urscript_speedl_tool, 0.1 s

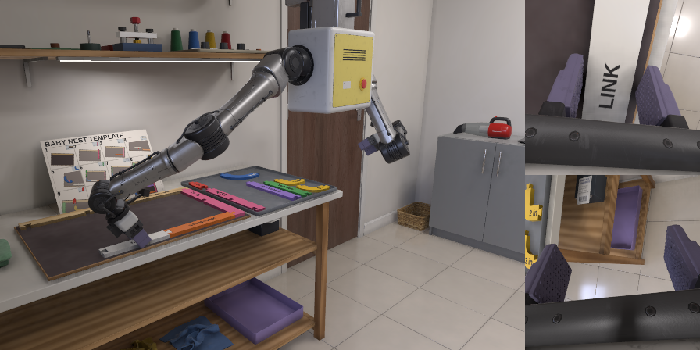R 500 384 1908, -80 55 21, 49 42 76, 94. L -375 482 1087, 39 86 33, 66 -1 -75, 54. Base. Camera 513, 0 26 97, 100 1 0

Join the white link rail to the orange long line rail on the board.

speedl(in_tool([0.000, 0.000, 0.000, 0.00, 0.00, 0.00]), a=5) # right
rq_move(0) # right
speedl(in_tool([0.061, -0.028, -0.094, 0.06, -0.01, -0.07]), a=5) # left
rq_move(108) # left
set_base([0.000, 0.000, 0.00])
